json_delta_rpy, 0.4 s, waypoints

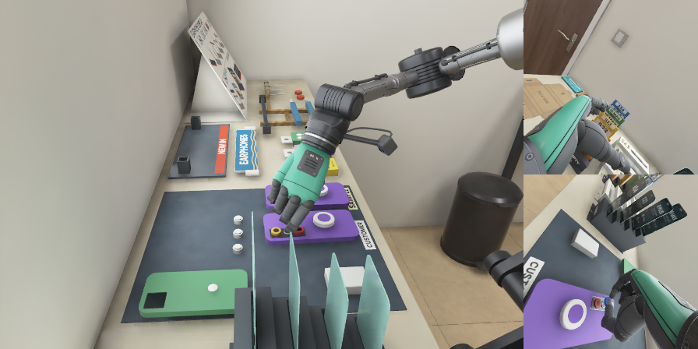R 525 -133 31, 30 -13 -94, 37 93 -1, 4, tips 18 33 106, 19 60 108, 7 44 67, -10 42 59, -22 40 54. L 397 436 240, 76 -60 -24, -63 -78 -3, 96, tips 15 12 123, 21 -106 124, 4 -106 125, -13 -107 122, -28 -104 102. Base. Camera 592 375 431, -3 -86 -51, -100 5 -1

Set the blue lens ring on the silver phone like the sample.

{"right": {"position": {"x": 8.0, "y": -4.5, "z": -8.6}, "rotation": {"roll": 0.1, "pitch": -0.5, "yaw": 4.3}, "grip": 0.00, "thumb": {"thumb_x": 0.0, "thumb_y": 2.0, "thumb_z": -0.9}, "index": {"index_x": 0.6, "index_y": -3.6, "index_z": -1.6}, "middle": {"middle_x": 0.0, "middle_y": 0.0, "middle_z": -2.0}, "ring": {"ring_x": -0.5, "ring_y": 0.6, "ring_z": -1.5}, "little": {"little_x": 0.0, "little_y": 1.0, "little_z": -1.0}}, "left": {"position": {"x": -0.2, "y": 0.0, "z": 0.0}}, "base": {"forward": -0.1, "left": 0.0, "turn_left": 0.0}}
